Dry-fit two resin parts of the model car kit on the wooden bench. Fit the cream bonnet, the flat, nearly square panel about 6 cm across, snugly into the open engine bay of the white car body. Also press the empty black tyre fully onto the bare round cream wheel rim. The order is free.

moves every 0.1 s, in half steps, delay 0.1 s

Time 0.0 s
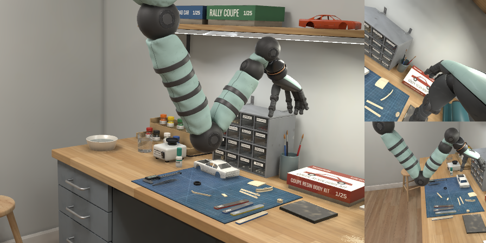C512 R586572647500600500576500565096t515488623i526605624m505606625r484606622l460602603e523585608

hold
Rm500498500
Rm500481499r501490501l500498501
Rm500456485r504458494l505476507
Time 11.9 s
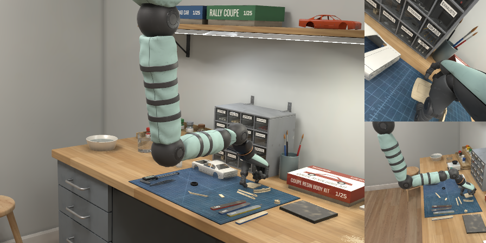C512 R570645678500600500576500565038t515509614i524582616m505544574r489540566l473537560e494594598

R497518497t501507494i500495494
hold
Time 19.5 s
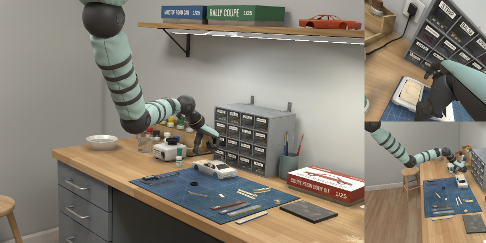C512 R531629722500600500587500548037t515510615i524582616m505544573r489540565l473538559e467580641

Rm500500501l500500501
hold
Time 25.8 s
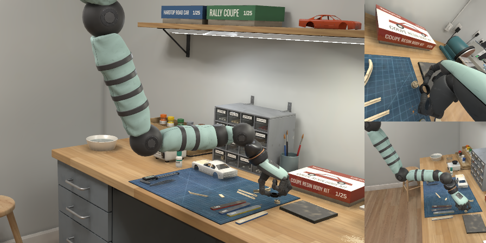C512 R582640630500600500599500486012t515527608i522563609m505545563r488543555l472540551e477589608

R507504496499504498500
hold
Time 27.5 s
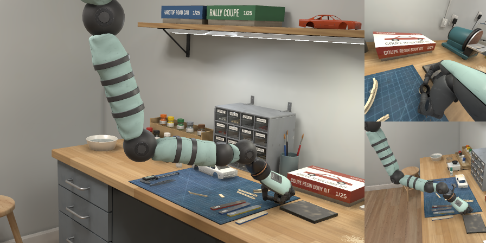C512 R585645635507592539599500483012t515527608i522563609m505545563r488543555l472540551e474591599

R502500506483500502500
R502500506473500505500
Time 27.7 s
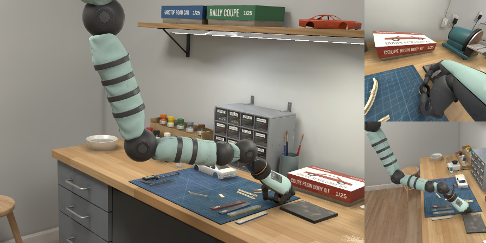C512 R585645636506593537599500483012t515527608i522563609m505545563r488543555l472540551e475591600

R501500504467500507500
R501500504466500506500
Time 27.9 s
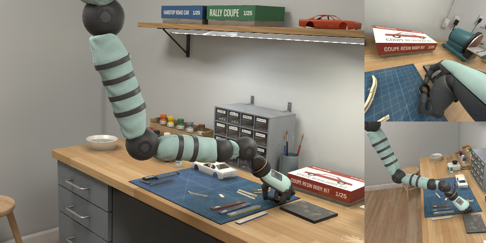C512 R586645636505596527599500483012t515527608i522563609m505545563r488543555l472540551e476590603

R498500504466500506500
R498502504468500506500
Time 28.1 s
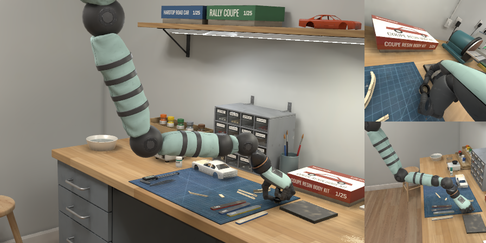C512 R586645636503599515599500483012t515527608i522563609m505545563r488543555l472540551e479589607

R500506503480500504500
R500508500
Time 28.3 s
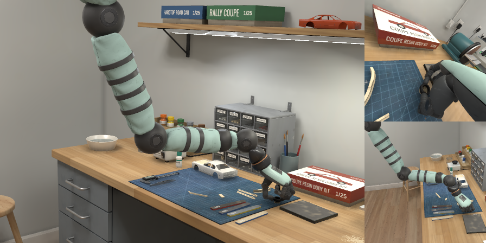C512 R585645636500600503599500483012t515527608i522563609m505545563r488543555l472540551e482587611

R500506497
R500502500
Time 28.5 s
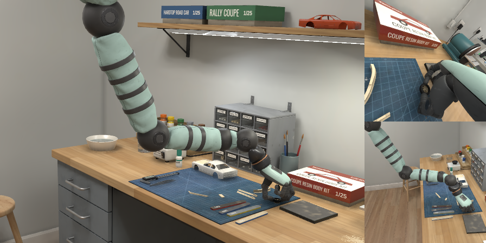C512 R585646636500600500599500483012t515527608i522563609m505545563r488543555l472540551e483586612

hold
hold
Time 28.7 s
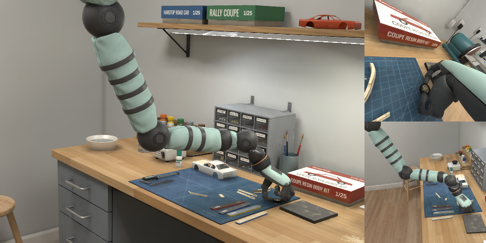C512 R585646636500600500599500483012t515527608i522563609m505545563r488543555l472540551e483586612

Rt501503499i500496498
Rt500501500i500499500
Rt500499500i500501500
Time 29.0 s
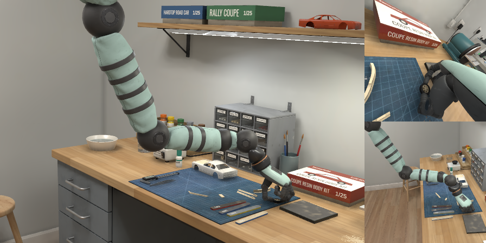C512 R585646636500600500599500483012t515527608i522563609m505545563r488543555l472540551e483586612

hold
Rt500498500i500501500
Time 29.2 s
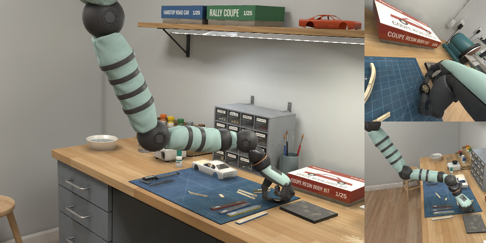C512 R585646636500600500599500483013t515526608i522564610m505545563r488543555l472540551e483586612

hold
Rt500497500i500502500
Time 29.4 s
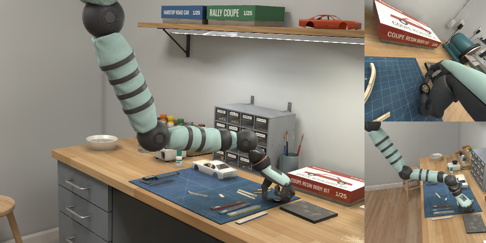C512 R585646636500600500599500483015t515525608i523565610m505545563r488543555l472540551e483586612

Rt500498500
R500494500t501500500i500502500m500499503r500499503l500499502
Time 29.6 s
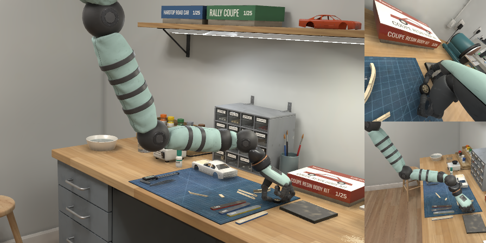C512 R585646636500600500599500483016t515524608i523566610m505545563r488543555l472540551e483586612

R497484500t500502500m500499507r500499505l500499504
R497482500t500504500i499496500m500499511r500497510l501498508
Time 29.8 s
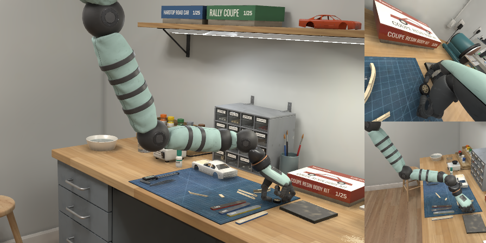C512 R585646636500600500599500483018t515523608i523567610m505544563r488543556l472540551e483586612

R497490500t500506500i500495500
Rt500509500i499495500r500499505
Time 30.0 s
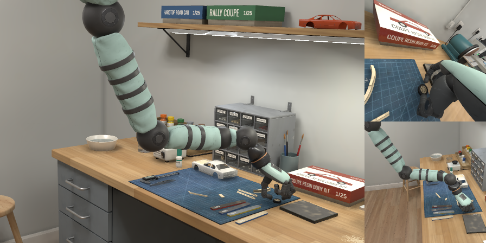C512 R585644636500600500599500483015t515525608i523567610m505543570r489541561l473538555e482586612

Rt500508500i499494500
Rt500498500i500498499
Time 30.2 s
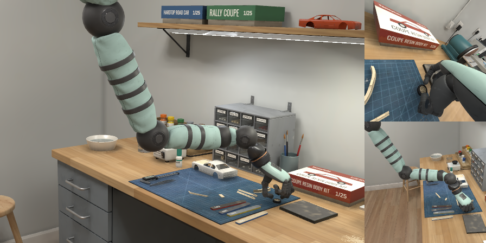C512 R585643636500600500599500483009t515529608i522563610m505543574r489540566l473537559e482586612

Rt501500498i500495497m500500498r500500498l500500499
Rt500498500i500499500m500501500r500501500l500500501
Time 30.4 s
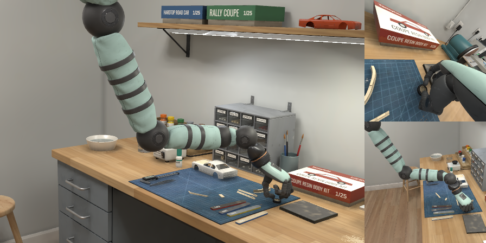C512 R585643636500600500599500483004t515532609i522560610m505543574r489540566l473537559e482586612

Rt500503500i500499501m500500501r500500501
Rt500501501i500500501m500500501r500500501l500500501
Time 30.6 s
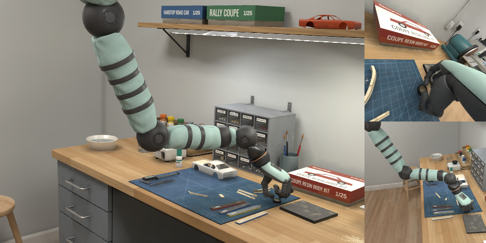C512 R585643636500600500599500483005t516531608i522558609m505544574r489540565l473537559e482586612

Rt501505499i500496498m500500498r500500499l500500498
R500502500t500503500i500500501m500500499r500499500l500500499
R500506500t500502499i500498499r500500499
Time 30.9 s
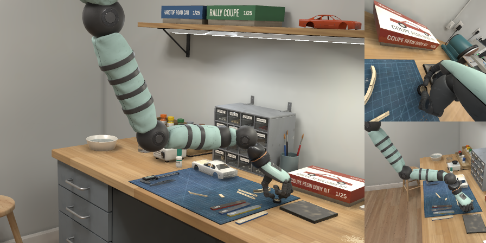C512 R585643636500600500599500483002t516533608i522557609m505544574r489540566l473537559e482586612

R500512500t499500501i500502501m500500501r500500501l500500501
R499514498
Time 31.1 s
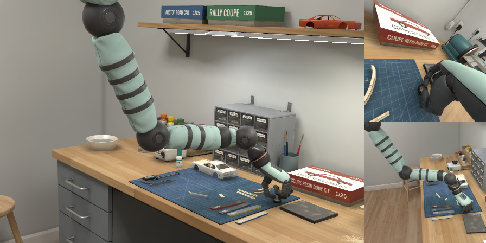C512 R585644636500600500599500483000t516535608i522557609m505544573r489540566l473537559e482586612

R496514498
R493520498i500502501
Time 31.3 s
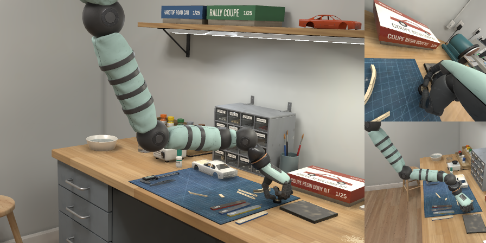C512 R585645636500600500599500483000t516535607i522556608m505544574r489540566l473537559e482586612

R490524498i500503502
R489526496
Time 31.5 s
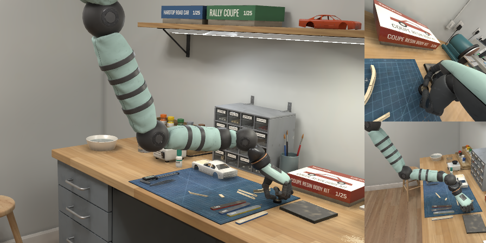C512 R585645636501600500599500483000t515536607i522556608m505544574r489540566l473537560e482586612

R488528495t500498503i500503503
R488532495t500500502i500501502r500500499
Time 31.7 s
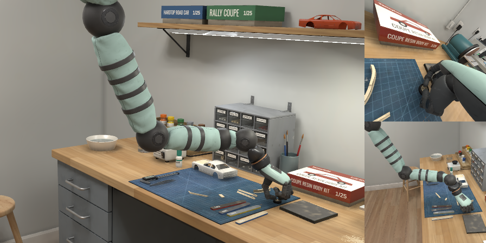C512 R585645636501600501599499483000t515536606i522556607m505544574r489540566l473537560e482587612

R486532496t501503500i500498500m500500498r500500497l500500498
Rt501506499i499495498m500500497
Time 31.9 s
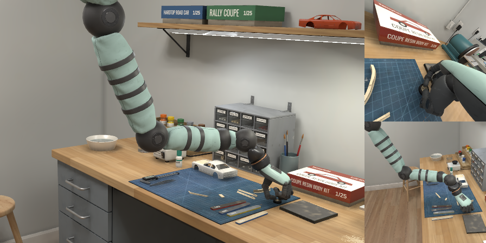C512 R585645636501600501599499483000t515536606i522556607m505544574r489540566l473537560e482587612

R489524496m500500497r500500497l500500497
R495506497i500498501m500500497r500500497
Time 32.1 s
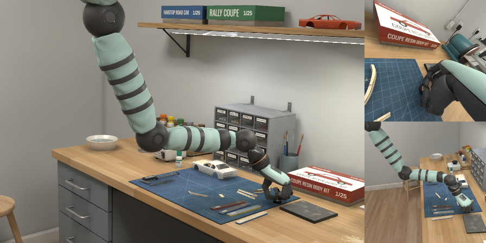C512 R585646636501600501599499483000t516539604i522554605m505544572r489540564l473537558e481587612

R497494497t500500502i500500502r500500498
R499488498t499497503i500503503m500500501r500500501l500500501
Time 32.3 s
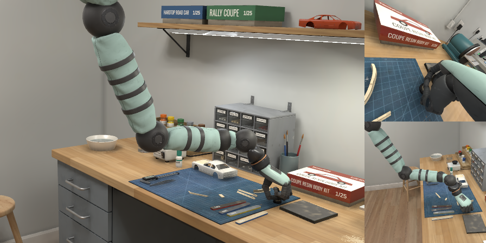C512 R585646636500600501599500483000t516541604i521552605m505544570r489540562l473537557e482587612

R501486502t499493503i500507503m500500504r500500504l500500503
Rt500488503i501511503m500500505r500500504
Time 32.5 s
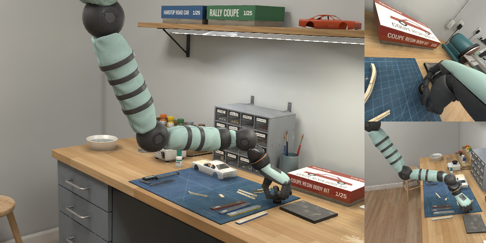C512 R585645636500600500599500483000t516540606i521553607m505544570r489540562l473537556e482587612

Rt500487502i501512502m500500503r500500503
Rt500487502i501512501
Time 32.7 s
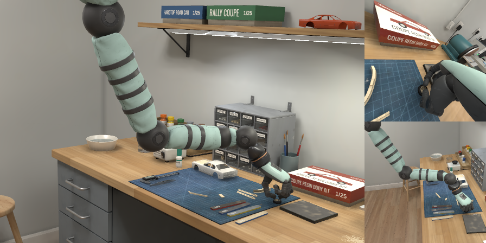C512 R585644636500600500599500483002t515534608i522559609m505544573r489540565l473537559e482586612

Ri501508500
Rt500496500
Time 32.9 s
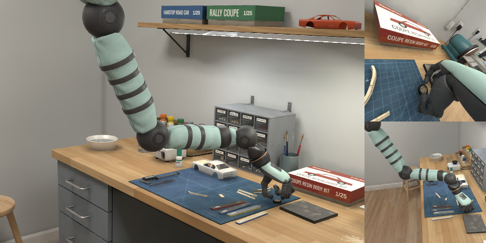C512 R585644636500600500599500483015t516526609i523567610m505544574r489540566l473537559e482586612

Rt500499499
hold
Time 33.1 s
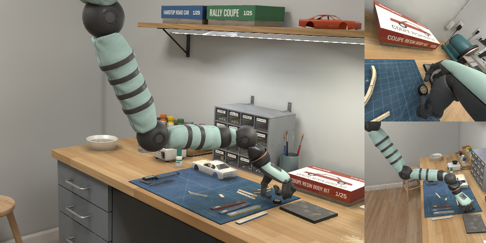C512 R585644636500600500599500483021t516522608i523572610m505544574r489540566l473537559e482586612

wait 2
R502508499
R502518499
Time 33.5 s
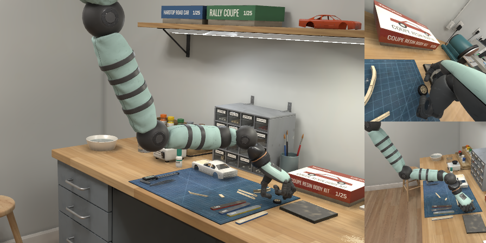C512 R585644636500600500599500483021t516522608i523572610m505544574r489540566l473537559e482586612

R500518497
R500514500
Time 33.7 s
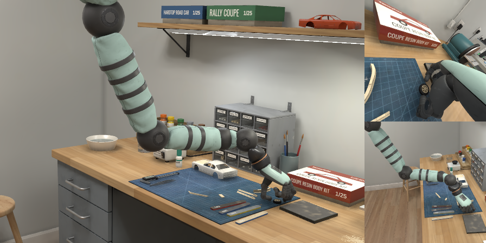C512 R585646636500600500599500483021t516522608i523572610m505544574r489540566l473537559e483586612

R500508500
hold
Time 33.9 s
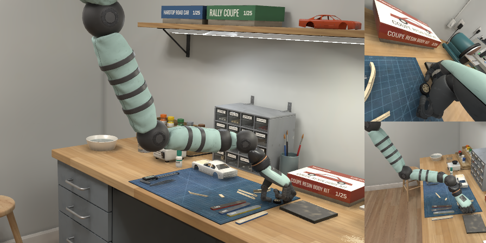C512 R585647636500600500599500483020t515522608i523571609m505544574r489540566l473537559e483586612

hold
Rt500502500i500499500
Rt500505500i499495500
Rt500509500i499492500
Rt500510500i499490500
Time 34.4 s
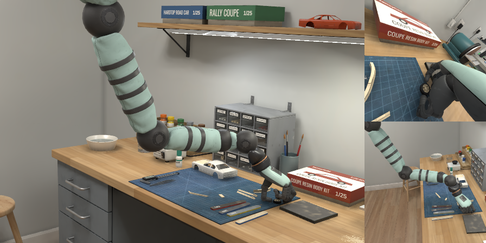C512 R585647636500600500599500483018t515523608i523570609m505544574r489540566l473537559e482586612

Rt501500500i500499500m500500499r500500499
Rt501501499i500499499m500500497r500500497l500501498
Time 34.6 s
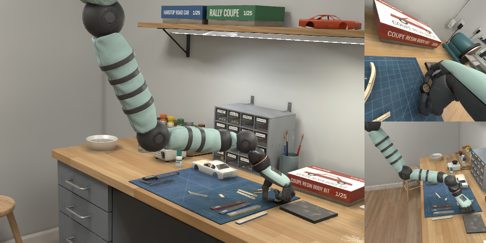C512 R585647636500600500599500483012t515528608i523565609m505544574r489540566l473537559e483586612

Rt501503498i500497497l500500497
R499500498m500500497r500500497
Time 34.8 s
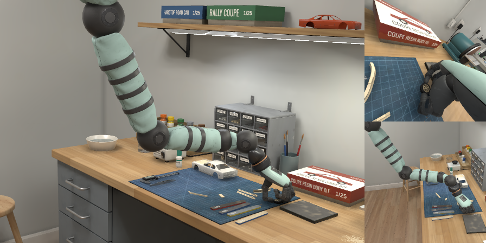C512 R585647636500600500599500483013t515527608i523565609m505544573r489540565l473538559e483586612

R499494498t501506499i500494499m500500497r500500497l500500498
R500492500m500500497l500500498
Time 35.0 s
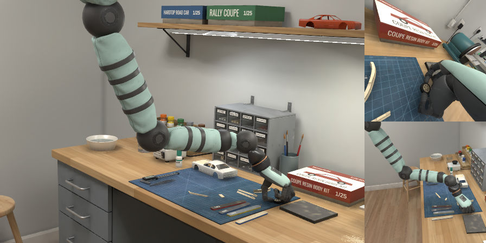C512 R585647636500600500599500483012t516527607i523565608m505544571r489540563l473538557e482586612

R500492500m500500497r500500497l500500498
Rt500506498i499493497m500500497l500500498
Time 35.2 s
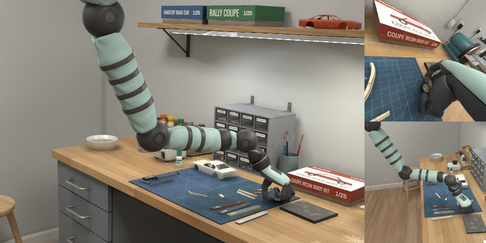C512 R585646636500600500599500483011t516528608i523565609m505544569r489540561l473538555e482586612

R500498500m500500497r500501497l500501498
hold
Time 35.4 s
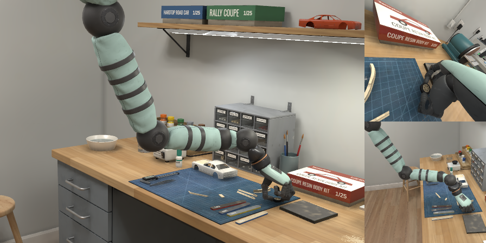C512 R585645636500600500599500483011t515528608i522565610m505544567r489540559l473538554e482586612

Rt502507498m500500497r500501498l500501498
hold
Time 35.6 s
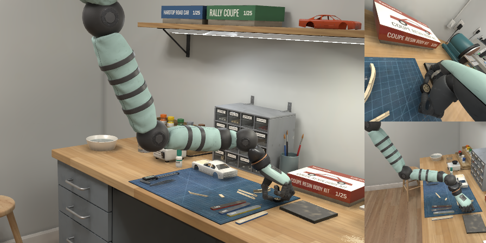C512 R585645636500600500599500483011t514528608i522565609m505544566r488541558l473538553e482586612

hold
Rm500501499r500501499l500501499
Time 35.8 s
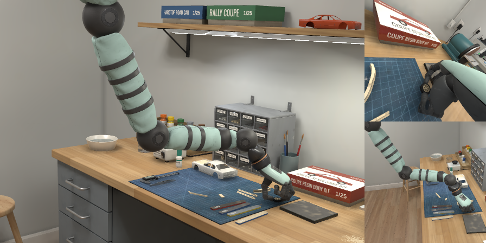C512 R585645636500600500599500483011t515528608i522565609m505544564r488541557l473539552e482586612

R500502500
R500506500
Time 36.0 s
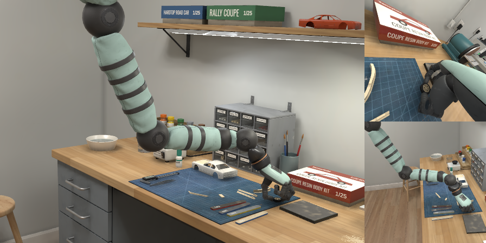C512 R585645636500600500599500483011t515528608i522565609m505544563r488542557l472539551e482586612

R500508500
R500506500
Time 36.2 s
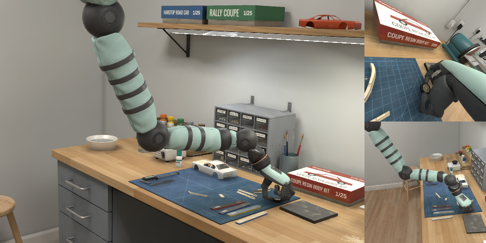C512 R585646636500600500599500483012t515528608i522565609m505545563r488542556l472540551e482586612

Rt501503499i500496499
Rt499500500i500499500
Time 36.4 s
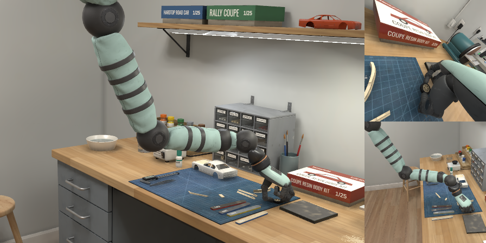C512 R585647636500600500599500483012t515528608i522565609m505545563r488542556l472540551e482586612

Rt500499500i500501500
R500502500
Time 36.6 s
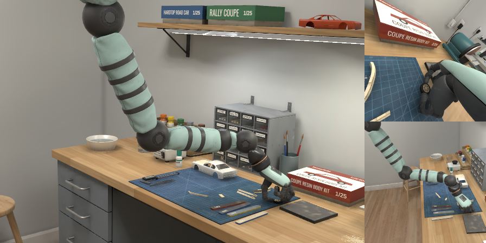C512 R585647636500600500599500483012t515527608i522565610m505545563r488542556l472540551e482586612

Rt501499500i500501500
Ri500502500
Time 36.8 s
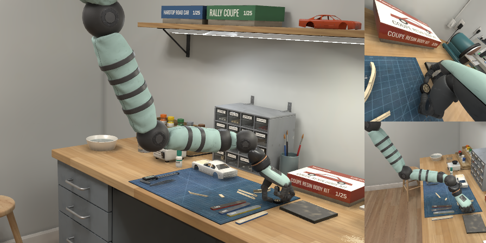C512 R585647636500600500599500483013t515527608i523566609m505545563r488542556l472540551e482586612

Rt500497500i500503500
Rt500497500i500504500
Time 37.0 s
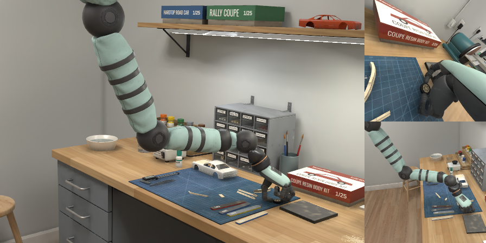C512 R585647636500600500599500483014t515526608i523566609m505545563r488542556l472540551e482586612

hold
hold
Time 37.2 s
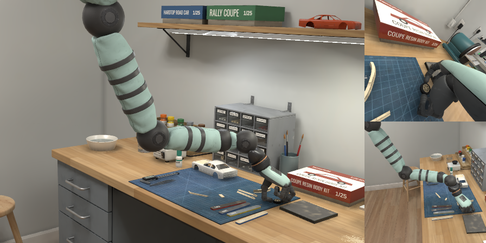C512 R585647636500600500599500483018t515524608i523568609m505545563r488542556l472540551e482586612

R500494500t500497500i500503501
R500480500
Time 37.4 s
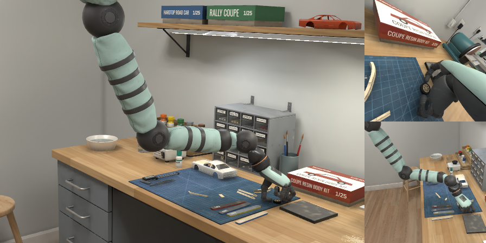C512 R585647636500600500599500483019t515523608i523569609m505545563r488542556l472540551e482586612

R500458500t500496500i500504500m500499504r500499503l500499503
R500436500t500496500i500505500m500498507r500498506l501498505
